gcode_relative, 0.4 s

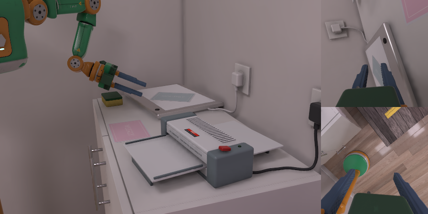R 346 -251 337, 0 0 -100, 0 -100 0, 80. L 239 446 85, 78 47 -41, -39 -16 -91, 26. Camera 807 -410 354, -47 82 -31, 87 49 -4

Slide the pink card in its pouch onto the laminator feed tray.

T2 G91 G1 X31.4 Y-58.0 Z-1.2 A-2.1 B3.5 C-15.8 S26.1
